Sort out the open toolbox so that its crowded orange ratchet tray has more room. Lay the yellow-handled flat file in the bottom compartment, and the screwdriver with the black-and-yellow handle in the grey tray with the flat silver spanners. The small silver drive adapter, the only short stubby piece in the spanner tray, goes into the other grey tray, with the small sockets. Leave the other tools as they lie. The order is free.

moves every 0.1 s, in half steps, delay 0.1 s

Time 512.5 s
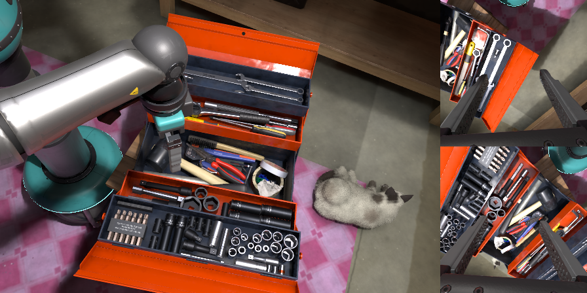C562 R493641327501600500464501593080e437577288 L486617419501600500465500594080e445587464

hold
Re501514496
R500500500e505540490
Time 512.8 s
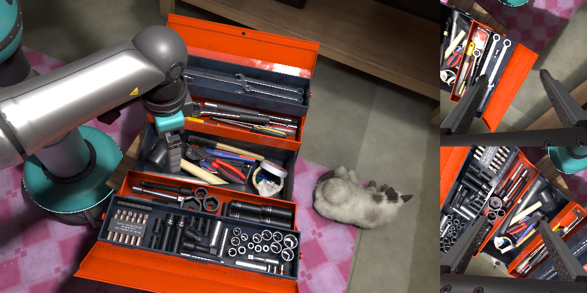C562 R493641327501600500464501593080e437577288 L486617419500600500465500594080e445587464

Re509558488
R499500498e507556491
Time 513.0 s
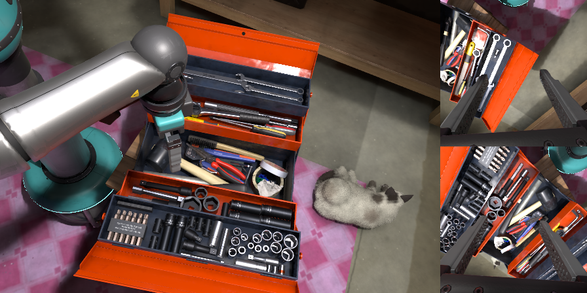C562 R493641327501600500464500593080e437581287 L486617419501600500465500594080e445587464

Re507542495
Re506530498
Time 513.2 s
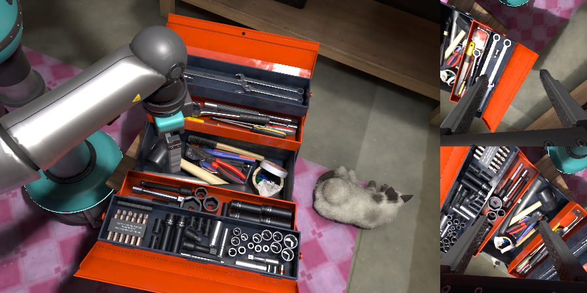C562 R493641327501600500464500593080e438587286 L486617419500600500465500594080e445587464

Re506522500
Re506520500
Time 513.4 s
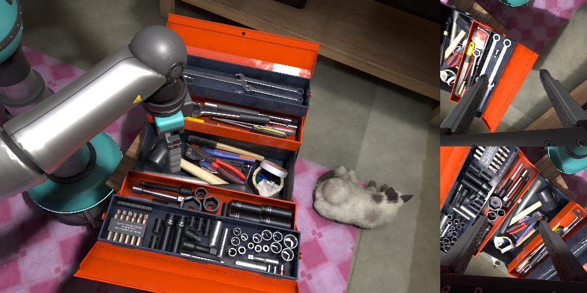C562 R493641327501600500464500593080e439590286 L486617419501600500465500594080e445587464

hold
Re504510499
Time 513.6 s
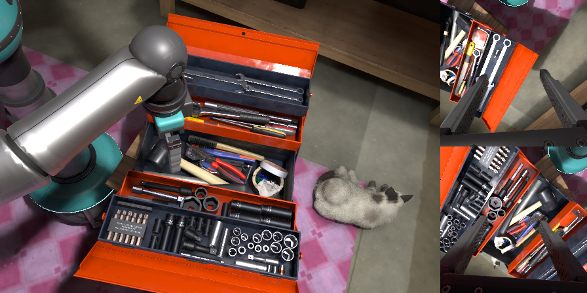C562 R493641327501600500464500593080e439592286 L486617419501600500465500594080e445587464

hold
Re502508499
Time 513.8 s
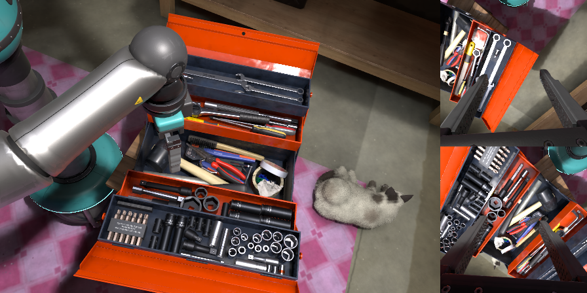C562 R493641327501600500464500593080e439593286 L486617419501600500465500594080e445587464

R499502498
Re501506497
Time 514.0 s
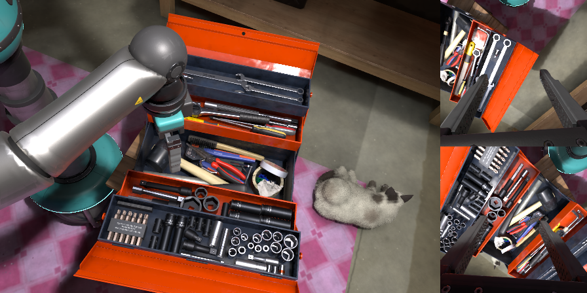C562 R493641327501600500464501593080e440594286 L486617419501600500465500594080e445587464

R500500500
Re502504499
